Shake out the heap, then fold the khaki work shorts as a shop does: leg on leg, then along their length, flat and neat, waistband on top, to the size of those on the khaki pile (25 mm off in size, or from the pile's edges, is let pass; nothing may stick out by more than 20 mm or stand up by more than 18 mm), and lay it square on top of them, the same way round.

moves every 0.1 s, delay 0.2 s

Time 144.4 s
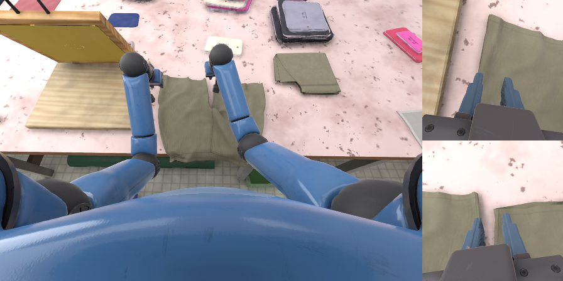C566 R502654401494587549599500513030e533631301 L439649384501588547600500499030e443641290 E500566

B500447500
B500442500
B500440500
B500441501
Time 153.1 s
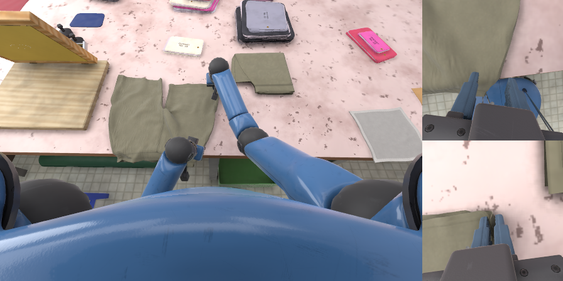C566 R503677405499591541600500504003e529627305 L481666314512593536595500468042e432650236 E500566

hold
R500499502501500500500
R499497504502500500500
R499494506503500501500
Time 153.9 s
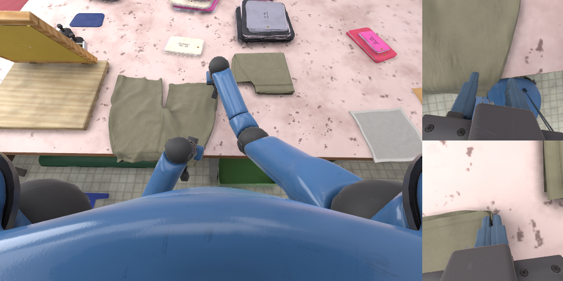C566 R503674408498589545600501504003e530627306 L481666314512593536595500468042e432650236 E500566

R500498514504499501500
R500499515504500501500
R501499515504500501500
R501498514504500501500
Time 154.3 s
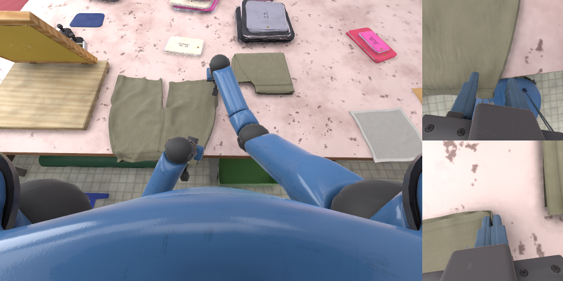C566 R503673413496586550600502505003e530625308 L481666314512593536595500468042e432650236 E500566

R501499512504500501500
R500499510
R500499507502500500500
R500499504
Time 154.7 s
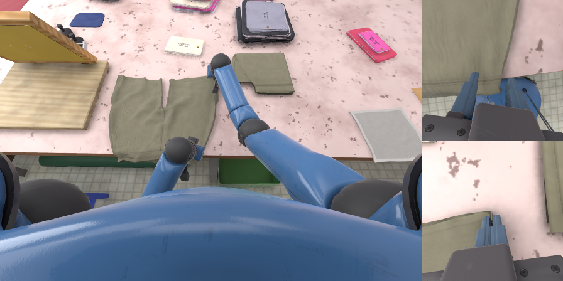C566 R503673419495584555600503505003e530622311 L481666314512593536595500468042e432650236 E500566

hold
hold
hold
hold
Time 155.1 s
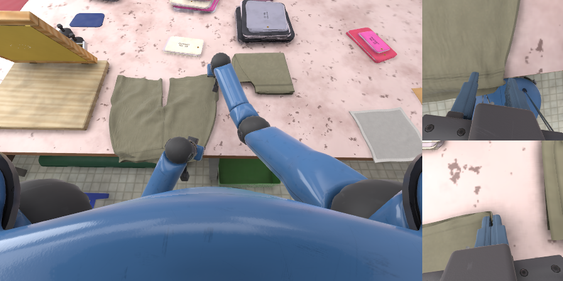C566 R503673421495583556600503505003e529621312 L481666314512593536595500468042e432650236 E500566

hold
L502501502
L504504504499500500500
L507507506497500501500
L508509508496500502500
L507512508496500501500
L505514508496500501500
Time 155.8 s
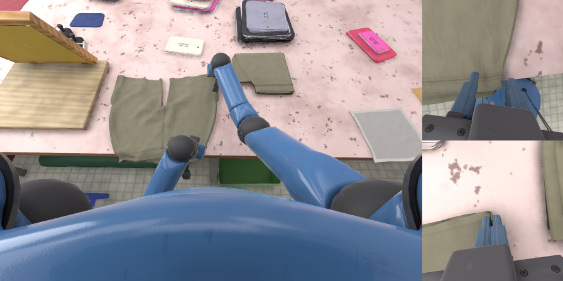C566 R503673421495583556600503505003e530621312 L483668316511594533595500468042e435650240 E500566

R500500500 L503515507497500501500
L502514505498500501500
L501511503498500500500
L501508501499500500500
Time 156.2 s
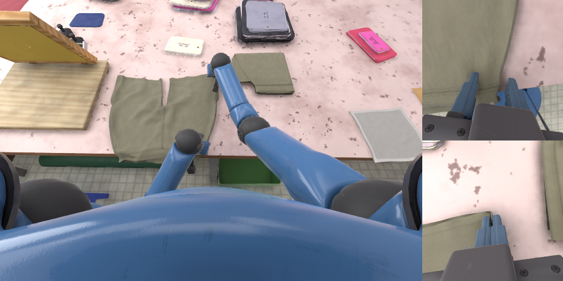C566 R503673421495583556600503505003e529621312 L485674319509596528595500468042e437651243 E500566

hold
L500502500
hold
hold
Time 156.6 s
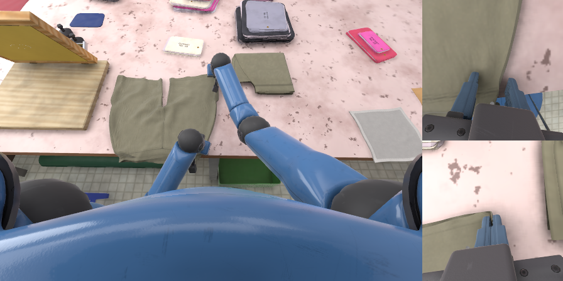C566 R503673421495583556600503505003e529621312 L485677320509596527595500468042e438651243 E500566

hold
L500502500500500500494
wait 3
L500502500499500499494
hold
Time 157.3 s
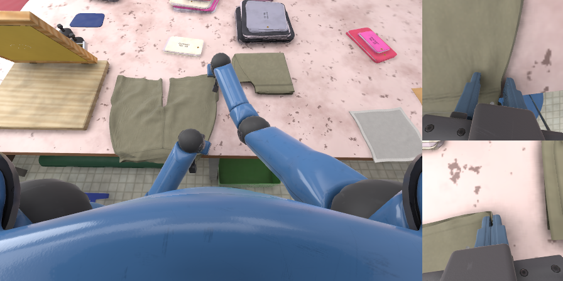C566 R503673421495583556600503505003e530621312 L485677320508596527595501468036e438651244 E500566

L501502500500500499494
hold
L501502499500500500494
hold
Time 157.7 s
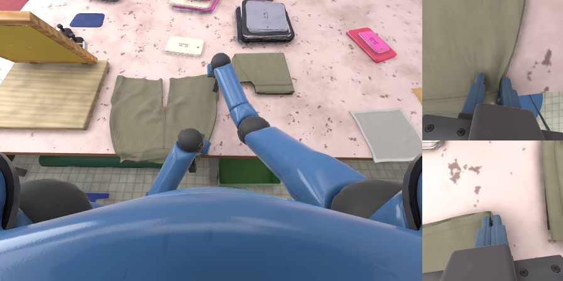C566 R503673421495583556600503505003e530621312 L485677320509596527595500468025e438651243 E500566

L501502499499500499494
hold
L500502499500500500495
hold
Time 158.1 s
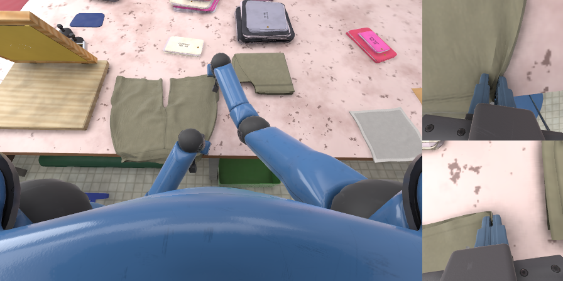C566 R503673421495583556600503505003e529621312 L485677320509596526595500468014e438651244 E500566

L500502499500500500497
hold
L500502499499501500497
hold
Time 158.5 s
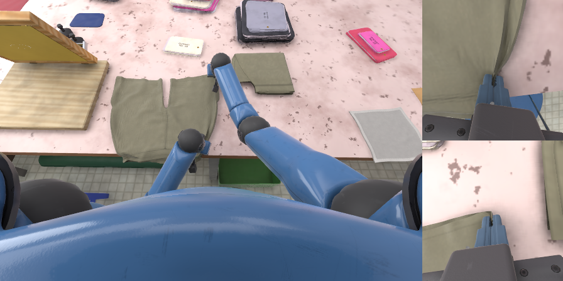C566 R503673421495583556600503505003e529621312 L485677320508596527595501469005e438651243 E500566

hold
L500502499500500500504
hold
hold
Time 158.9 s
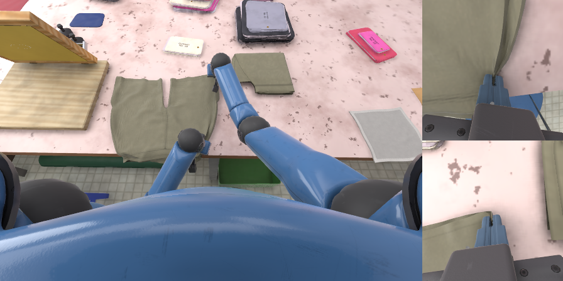C566 R503673421495583556600503505003e529621312 L485677320509596527595500468004e438651243 E500566

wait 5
R499495500 L500500499500499499500
R498489499501500501500 L500498499500498498500
R495482498502499501500 L500495499501498497500
R493477498502499501500 L500491499502498497500
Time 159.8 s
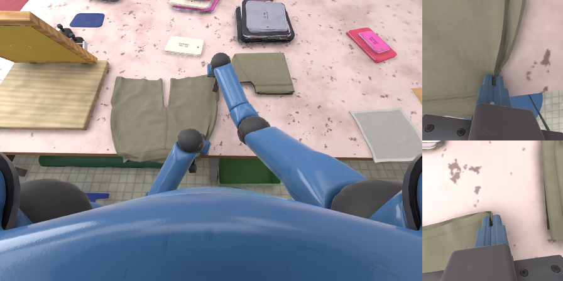C566 R503671421495583556600503505003e529622311 L485677320509596527595500469004e438651243 E500566

R490472498502499501500 L500489499503497496500
R488469497503499501500 L499488499503496495500
R487469497503499501500 L499488499503496495500
R486471497503499501500 L500488499502495495500
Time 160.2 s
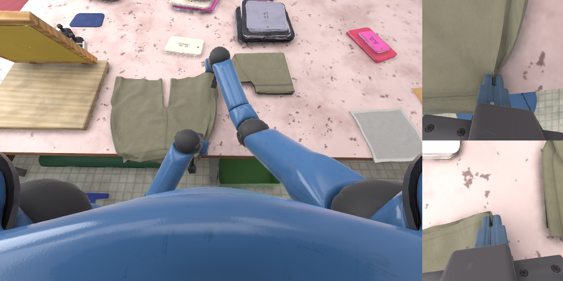C566 R499660420492581559600504507003e528623310 L485673320513594531596495473004e436651241 E500566

R484471497503499502500 L499489499502495493500
R483472496502500502500 L498490499501495492500
R481473495502499502500 L497490499501494492500
R479474495502499502500 L497490499501494491500
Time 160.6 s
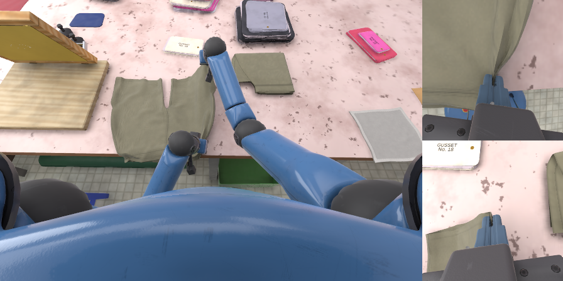C566 R492648418490578562599506508003e525622310 L485668319520592535597487480004e435650238 E500566

R478475495502499502500 L496491498500494491500
R477475495 L496491498500495492500
R478479495501499501500 L496492498501495492500
R480482496502499502500 L496493498501495493500
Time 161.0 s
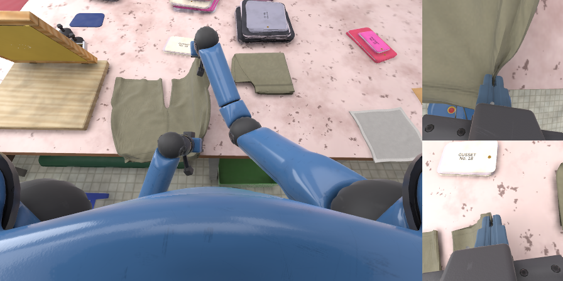C566 R483636416487576564599509510003e520619310 L483664319528588538596474488004e434649233 E500566

R485487497 L497495499500497495500
R489491497 L498497499500498497500
R494495499 L499498500
L500499500500500499500
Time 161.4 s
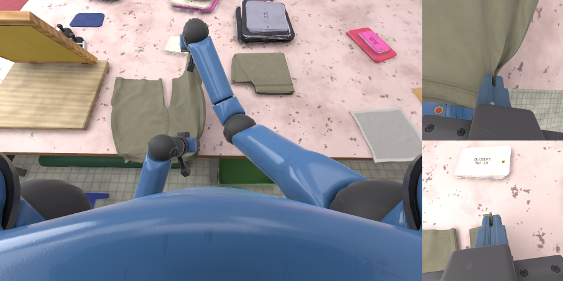C566 R475629415485575565599510511003e517617311 L482661318534585540594466493004e433649230 E500566

hold
hold
hold
hold
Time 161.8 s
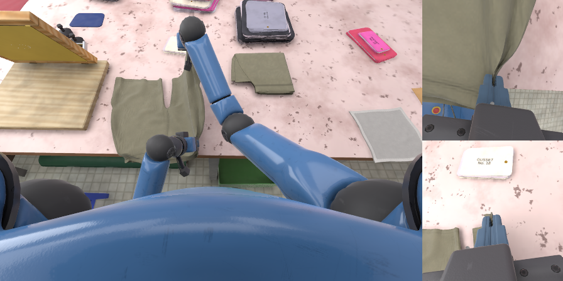C566 R474628414485575565599510511003e516616311 L481661318535585540593465494004e433649229 E500566

R501500499
hold
hold
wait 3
B500503500
